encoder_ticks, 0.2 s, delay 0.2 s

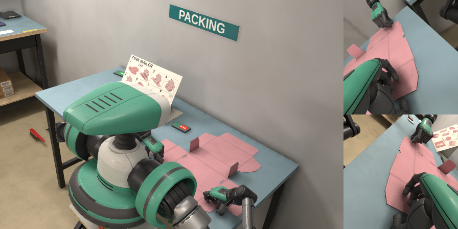R joints 14 60 -25 117 94 -64 -58, 366 -166 849, 1 14 -99, 8 99 14, 25, tips 17 19 106, 16 74 108, 6 43 75, -10 40 66, -22 39 59. L joints 7 60 -15 115 97 -68 -64, 369 203 849, 2 -15 -99, -9 98 -15, 25, tips 17 -19 106, 16 -75 108, 6 -44 74, -10 -40 66, -21 -39 60. Torso joints 267. Base. Camera -465 -665 1911, 62 57 -54, 71 -70 6
2211,2732,1766,3382,3119,1321,1384,25,17,19,106,16,74,108,6,43,75,-10,40,66,-22,39,59,2127,2730,1881,3352,3153,1277,1321,25,17,-19,106,16,-75,108,6,-44,74,-10,-40,66,-21,-39,60,267,0,0,2048

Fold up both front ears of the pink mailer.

2213,2726,1759,3373,3114,1320,1379,25,18,19,106,16,75,108,6,43,75,-10,40,66,-21,39,60,2130,2724,1873,3342,3149,1277,1314,25,17,-19,106,16,-75,108,6,-44,75,-10,-40,67,-21,-39,60,266,0,0,2048
